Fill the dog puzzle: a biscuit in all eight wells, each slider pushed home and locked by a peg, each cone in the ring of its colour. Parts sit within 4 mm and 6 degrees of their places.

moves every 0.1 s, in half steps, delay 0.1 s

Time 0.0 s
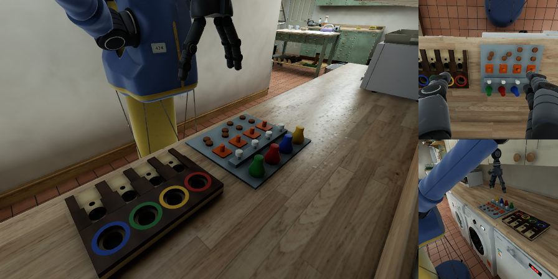C533 R504531387501600500576500565152t500408677i515590678m485590678e395439375

R500498504
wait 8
R500496504t500501500i500499500m500499500
R503488508t500509500i500491500m500491500e501490506
R510480517t500512500i500488500m500488500e504472518
R526478542t500511499i500489499m500489499e520444540
R544482570t500508499i500490499m500490499e538422563
R558486589t500507500i500489500m500489500e553412578
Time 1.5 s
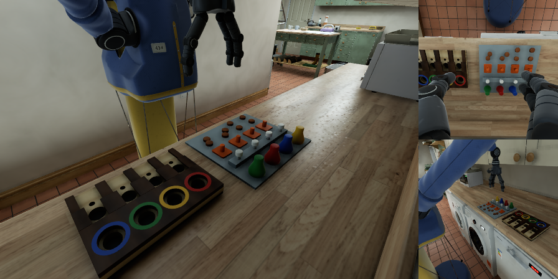C533 R506528390500600500576500565136t500420677i515578678m485578678e397433379

R563490595500498500500t500506500i500488500m500488500e558430567
R563494597t500506500i500488500m500488500e564460543
R561500595t500507500i500488500m500488500e566486522
R561504595t500508500i500488500m500488500e572498516
R561512595500498498500t500508500i500488500m500488500e577516503
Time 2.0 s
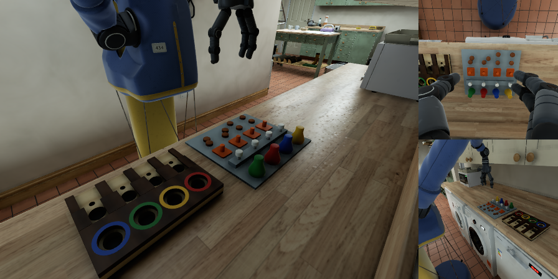C533 R522527414499600499575501566109t500430677i515561678m485561678e415416395

R556534589t500509500i500488498m500488498
R549562576502498500500t500509500i500488493m500488493
R537586555502498500500t500510500i500488488m500488488
R526600542t500510500i500487485m500487485e564552476
R519608530502498498500t500510499i500489489m500489489e556556473
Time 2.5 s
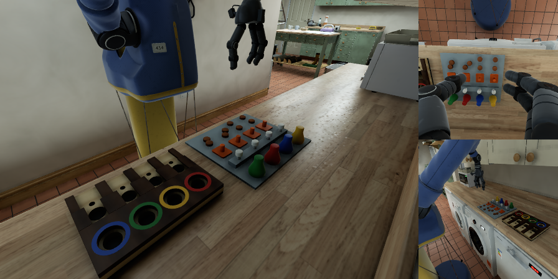C533 R535539434499600499574501567076t500443677i515541671m485541671e436423396

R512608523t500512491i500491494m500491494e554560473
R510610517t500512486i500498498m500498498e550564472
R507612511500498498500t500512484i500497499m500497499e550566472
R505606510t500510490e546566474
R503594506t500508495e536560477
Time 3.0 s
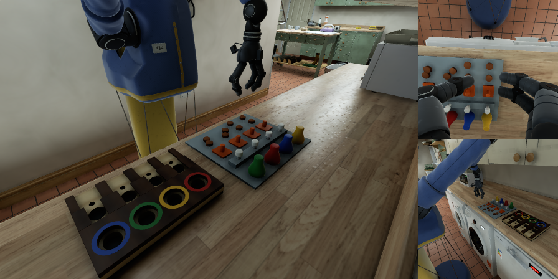C533 R539568440499600500573500568045t500462664i515530660m485530660e451437390

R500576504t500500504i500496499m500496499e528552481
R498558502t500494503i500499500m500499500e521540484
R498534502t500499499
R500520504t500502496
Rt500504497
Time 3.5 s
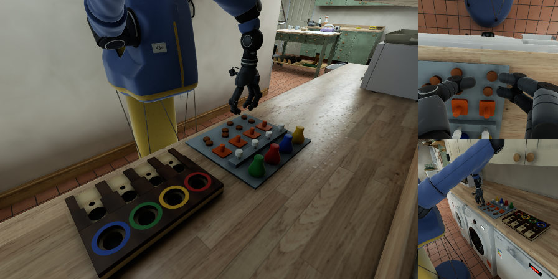C533 R539587440500600500573500568040t500464661i515527660m485527660e459448387

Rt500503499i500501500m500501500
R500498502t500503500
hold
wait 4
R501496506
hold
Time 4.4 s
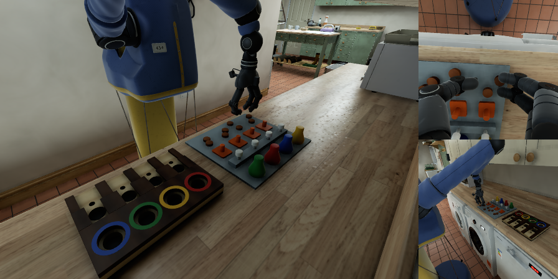C533 R539588440500600500573500568036t500470659i515528660m485528660e459449386

hold
hold
R502488502
R508480495
R524478480
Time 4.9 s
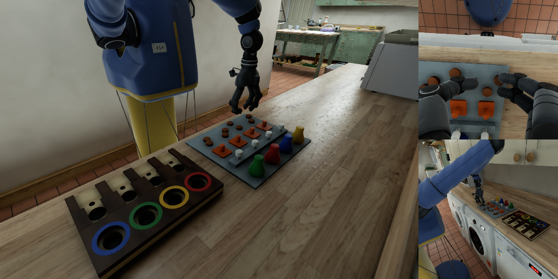C533 R540587440500600500573500568036t500470659i515528660m485528660e459449387

R545484464e508500505
R564490450e521504510
R571494444e527510510
R566502446e529516508
R556508455e529520506
